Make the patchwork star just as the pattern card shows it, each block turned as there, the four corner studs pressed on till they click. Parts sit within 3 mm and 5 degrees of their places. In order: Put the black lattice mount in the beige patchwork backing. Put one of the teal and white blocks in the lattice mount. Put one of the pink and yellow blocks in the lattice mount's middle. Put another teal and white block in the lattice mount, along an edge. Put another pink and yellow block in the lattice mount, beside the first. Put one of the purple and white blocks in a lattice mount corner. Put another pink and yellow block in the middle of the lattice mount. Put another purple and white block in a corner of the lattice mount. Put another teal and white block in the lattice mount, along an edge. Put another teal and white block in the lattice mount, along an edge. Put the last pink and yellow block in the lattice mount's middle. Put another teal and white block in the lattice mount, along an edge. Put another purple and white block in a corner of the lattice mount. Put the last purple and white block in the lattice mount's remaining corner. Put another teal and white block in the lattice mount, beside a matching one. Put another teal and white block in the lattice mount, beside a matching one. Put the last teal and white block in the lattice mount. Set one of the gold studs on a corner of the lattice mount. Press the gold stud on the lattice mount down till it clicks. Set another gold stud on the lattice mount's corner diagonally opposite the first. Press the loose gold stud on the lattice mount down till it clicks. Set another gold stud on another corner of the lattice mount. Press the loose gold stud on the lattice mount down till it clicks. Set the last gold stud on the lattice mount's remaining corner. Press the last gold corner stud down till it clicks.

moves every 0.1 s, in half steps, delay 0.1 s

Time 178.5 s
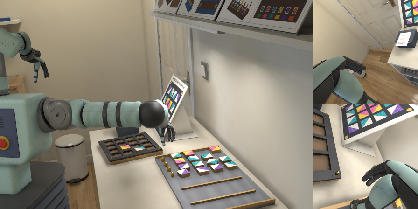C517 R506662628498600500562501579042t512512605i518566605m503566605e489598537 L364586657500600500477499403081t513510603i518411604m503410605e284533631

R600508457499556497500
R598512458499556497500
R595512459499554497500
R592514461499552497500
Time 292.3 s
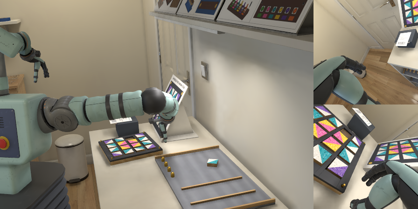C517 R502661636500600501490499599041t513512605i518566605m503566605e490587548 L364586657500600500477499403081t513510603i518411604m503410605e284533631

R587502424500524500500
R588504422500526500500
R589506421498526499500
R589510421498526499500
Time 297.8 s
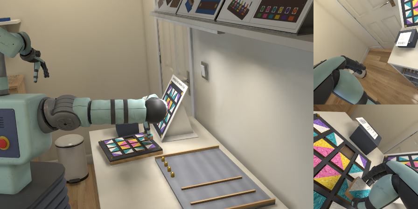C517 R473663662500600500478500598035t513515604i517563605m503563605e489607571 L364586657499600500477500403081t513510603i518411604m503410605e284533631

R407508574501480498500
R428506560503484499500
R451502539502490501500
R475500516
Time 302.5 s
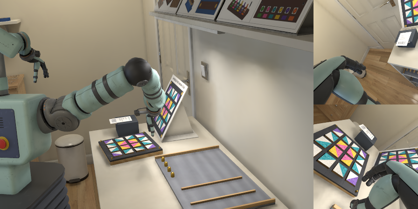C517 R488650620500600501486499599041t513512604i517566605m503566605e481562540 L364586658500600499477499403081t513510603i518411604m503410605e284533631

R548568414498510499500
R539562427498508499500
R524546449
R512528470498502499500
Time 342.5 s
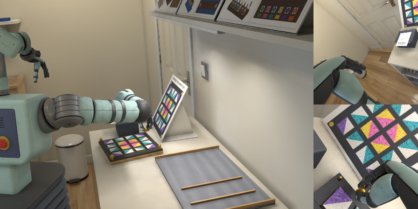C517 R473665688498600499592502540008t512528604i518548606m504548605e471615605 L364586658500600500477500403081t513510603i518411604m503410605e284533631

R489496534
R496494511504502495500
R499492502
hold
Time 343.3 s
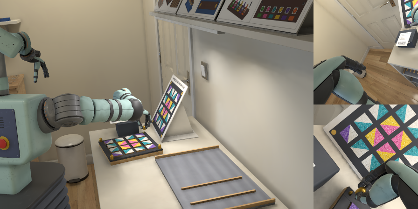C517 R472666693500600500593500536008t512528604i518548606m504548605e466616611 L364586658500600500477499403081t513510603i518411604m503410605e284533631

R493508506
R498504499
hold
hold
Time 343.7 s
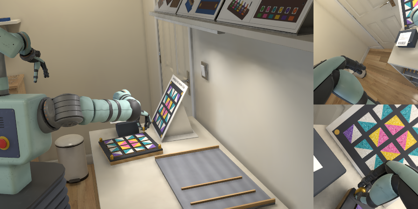C517 R471667694500600500593500536008t512528604i518548606m504548605e465616612 L364586657500600500477499403081t513510603i518411604m503410605e284533631

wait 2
R498500499
R498502499497500501500
R497506497
R497508497500500500500
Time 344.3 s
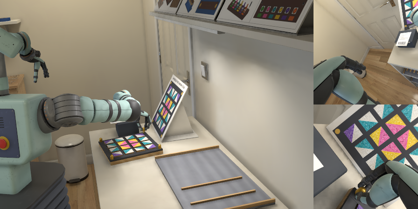C517 R471668694500600499593501536008t512528604i518548606m504548605e464617612 L364586658500600500477499403081t513510603i518411604m503410605e284533631

R499504497
hold
hold
Rt502509497i500493497m500497499
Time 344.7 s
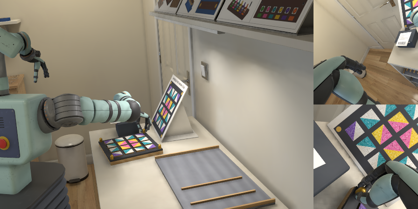C517 R471670694500600499593501536008t512528604i518548606m504548605e464617612 L364586657500600500477499403081t513510603i518411604m503410605e284533631

Rt501503499i500497499m500499499
Rt500499500i500501500m500501500
Rt500499500i499502500m500502500
Rt500498500i499502500m500502500
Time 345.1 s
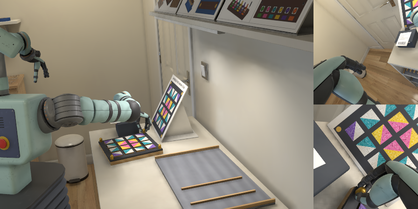C517 R471670694500600499593501536010t512526604i518549606m504549605e464617612 L364586657500600500477499403081t513510603i518411604m503410605e284533631

Rt500498500i500502500m500503500
Rt500497500i500503500m500503500
Rt500499500i500504500
Rt501501500i500504499
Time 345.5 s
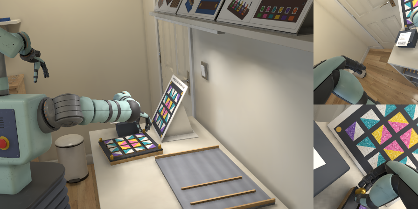C517 R471670694500600499593501536016t512524604i518552606m504553605e464617612 L364586658500600500477499403081t513510603i518411604m503410605e284533631

R499490497i500502499
R499484497503500499500
R496482494
R495484492
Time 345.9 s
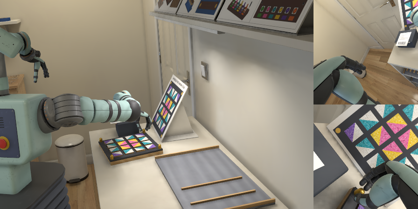C517 R471668694500600500593500536016t512525604i518554605m504553605e465617611 L364586658500600500477499403081t513510603i518411604m503410605e284533631

hold
R499494497i500499500
hold
hold
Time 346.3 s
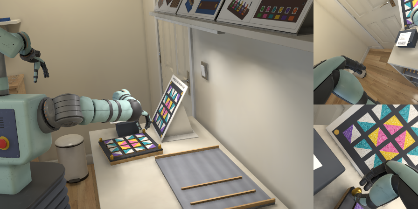C517 R471667694500600500593500536016t513525604i518553605m504553605e465616611 L364586658500600500477499403081t513510603i518411604m503410605e284533631

Rt500502500i500498500m500497500
R499498497498500499500t500505500i500496500m500495500
Ri500496500m500495500
R498500499t500504500i500495500m500495500
R498504499t500504500i500495500m500495500
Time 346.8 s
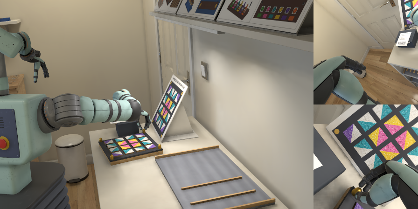C517 R471667694500600500593500536006t513529604i518549605m504548605e465617612 L364586657500600500477499403081t513510603i518411604m503410605e284533631

R498508499t500504500i500495500m500495500
R498512499t500503499i500498499m500499499
R498516499t501508497i499496498m500498498
Rt501510497i499496498m500497498
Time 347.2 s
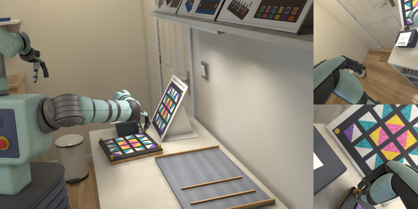C517 R471668694501600500593499536004t513530604i518547605m503547605e464617612 L364585657500600500477500403081t513510603i518411604m503410605e284533631

R501514498t501510497i499494498
Rt502510497m501495498
Rt502511496i500493497
R499508497t501509497i500494498m500496498
R498492499t500503499i500498499m500499499
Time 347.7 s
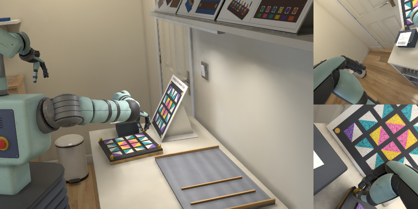C517 R471668694501600500593499536004t513531604i518547605m503547605e464617612 L364586657500600500477500403081t513510603i518411604m503410605e284533631

R499472497499496502500t500499500i499501500m499500500
R498460484501488503500t500498500i499502500m500501500
R495462468502478501500t500494501i500506501m500506501e539480466
R496470454500464500500t500489500i500510500m500511500
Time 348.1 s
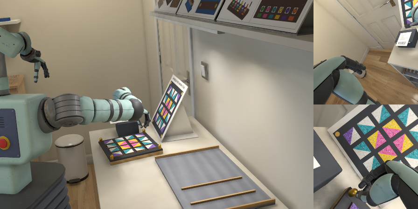C517 R471662691500600500589500545007t512529604i517549605m503549605e470614607 L364586658500600499477499403081t513510603i518411604m503410605e284533631

R497478441499454502500t500485500i501514500m500515500
R497486437499450502500t500487500i500513500m500513500
R497492437498446499500
R495496436498446499500i500504500
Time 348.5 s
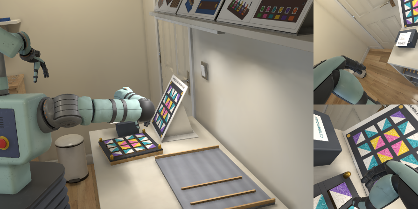C517 R470659678500600500567500575037t512515604i517564605m503564606e482611591 L364586657500600500477499403081t513510603i518411604m503410605e284533631

R495498436499446502500
R495498436499446502500
R495500436499446502500
R495506436499446502500
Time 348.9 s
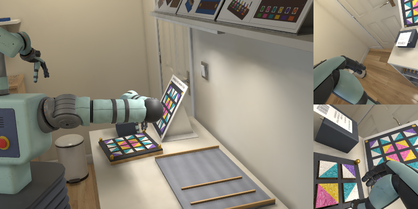C517 R469660664500600500531500595040t512513604i517565605m503565606e489605573 L364586657500600500477499403081t513510603i518411604m503410605e284533631

R495508436499446502500
R495510436497446501500
R495512436498446499500
R496514438500450500500
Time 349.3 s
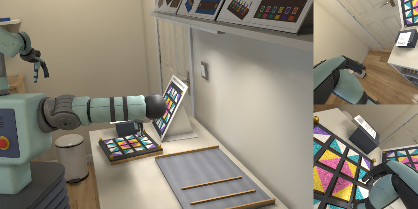C517 R468663650501600499491501600040t512513604i517565605m503565606e491597560 L364586657500600500477499403081t513510603i518411604m503410605e284533631

R497514445499454502500
R496510460499466502500
R497506475499480502500
R498502489500490500500
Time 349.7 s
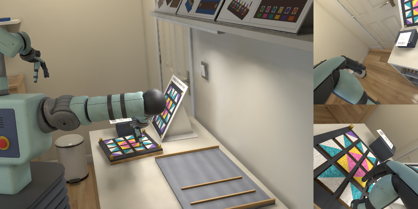C517 R468666641500600499466501594040t512513604i517565605m503565606e491593555 L364586657500600500477499403081t513510603i518411604m503410605e284533631

hold
hold
R498506499499500502500
R498514499
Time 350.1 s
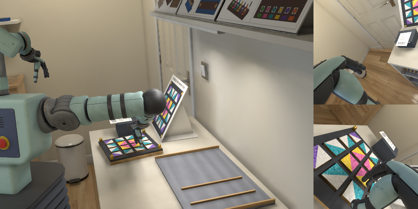C517 R468667641500600499464501593040t512513604i517565605m503565606e491593555 L364586657500600500477499403081t513510603i518411604m503410605e284533631

R499516497
R497512497502502501500
R496506499
R498502499
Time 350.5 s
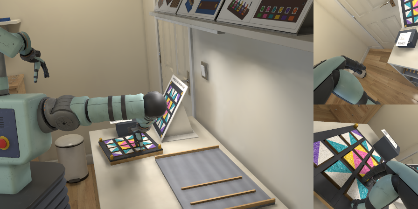C517 R468670641499600500465500594040t512513604i517565605m503565606e491595555 L364586657500600500477499403081t513510603i518411604m503410605e284533631

R497500501
R495498502
R497496503
R497496501
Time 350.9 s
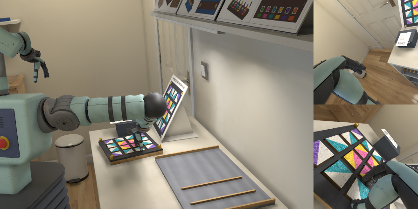C517 R468671642499600500465500594040t512513604i517565605m503565606e491596556 L364586657500600500477499403081t513510603i518411604m503410605e284533631

hold
R496492499m501501500
R497486497
R499480497
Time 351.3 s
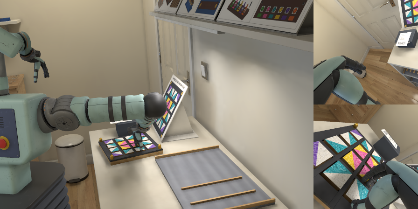C517 R468669642499600500465500594040t512513604i517565605m504566606e491595555 L364586657500600500477499403081t513510603i518411604m503410605e284533631

R499476497
R499476497
R496484499
hold
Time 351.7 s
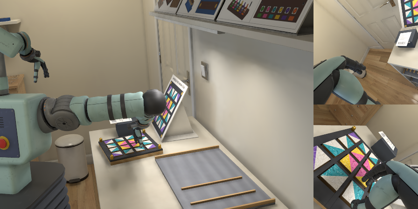C517 R468666642499600500465500594040t512513604i517565605m504566606e491593555 L364586657500600500477500403081t513510603i518411604m503410605e284533631

hold
hold
R501486498500498500500t500495500i500506500m500505500
R503472499501496498500t500489500i500511500m500511500
R510450502501488498500t500488500i500512500m500512500
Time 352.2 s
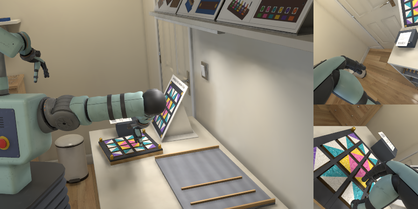C517 R468664642499600500464500593045t512511604i518568605m504569606e491591554 L364586658500600500477499403081t513510603i518411604m503410605e284533631

R519428505498480499500
R531412508498474499500
R535406509500470500500
R528426506500474500500
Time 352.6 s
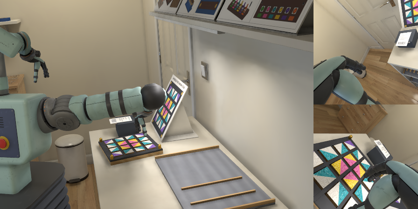C517 R474648643500600500449501586065t512501604i518578605m504579606e490586554 L364586657500600500477500403081t513510603i518411604m503410605e284533631

R516454502500484500500
R506478500500492500500
hold
hold
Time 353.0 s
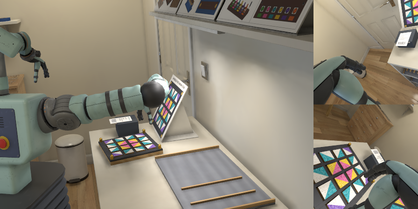C517 R478640644500600500440500580066t512500604i518578605m504579606e490586555 L364586657500600500477499403081t513510603i518411604m503410605e284533631

R499496497
hold
hold
hold
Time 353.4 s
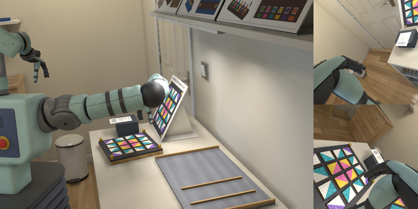C517 R478640644500600500440500580066t512500604i518578605m504579606e490586555 L364586657500600500477499403081t513510603i518411604m503410605e284533631

hold
hold
hold
hold
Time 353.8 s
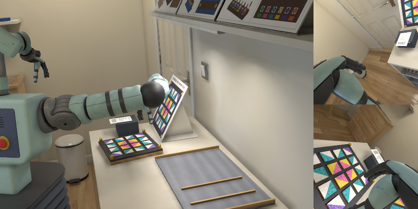C517 R478640644500600500440500580066t512500604i518578605m504579606e490586555 L364586657500600500477499403081t513510603i518411604m503410605e284533631

done
